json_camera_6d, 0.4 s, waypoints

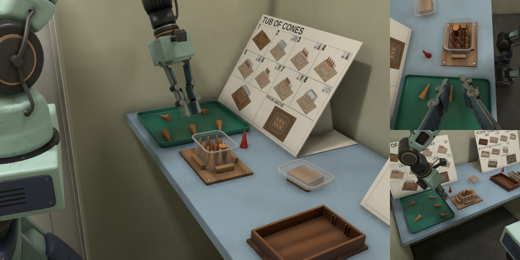R -14 -57 1042, 29 95 7, -76 27 -60, 23. Camera 476, 0 -91 -42
{"arm": {"position": [-0.014, -0.057, 1.042], "rotation": [0.586, -0.124, -0.801, -0.756, 0.274, -0.595], "gripper": 0.023}}

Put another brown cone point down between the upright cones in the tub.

{"arm": {"position": [-0.048, -0.074, 1.113], "rotation": [0.692, 0.279, -0.666, -0.722, 0.286, -0.630], "gripper": 0.023}}
